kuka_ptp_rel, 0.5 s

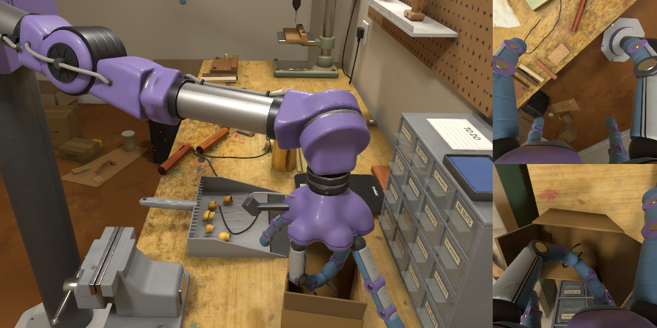R joints 67 26 19 42 -103 -32, 732 -601 907, 5 -2 -100, 77 63 2, 0, tips 0 -7 164, 132 0 168, 0 9 164, -132 0 169. L joints -1 137 118 156 -81 133, 444 406 1199, 0 0 -100, 0 -100 0, 195, tips 0 110 179, 110 0 179, 0 -110 179, -110 0 179. Camera 589 -1101 1411, 3 87 -50, 100 -3 1

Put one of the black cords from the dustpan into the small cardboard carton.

R: PTP_REL {A1 -2.40, A2 0.40, A3 5.54, A4 3.17, A5 -3.92, A6 2.49}
R: GRIP(17.5)
R: SET_thumb({thumb_x 0.0, thumb_y -16.0, thumb_z 1.7})
R: SET_index({index_x 13.7, index_y 0.0, index_z -11.3})
R: SET_middle({middle_x 0.0, middle_y 15.8, middle_z 2.4})
R: SET_ring({ring_x -5.0, ring_y 0.0, ring_z -3.7})
L: PTP_REL {A1 0.05, A2 -0.03, A3 0.03, A4 -0.02, A5 -0.03, A6 0.04}
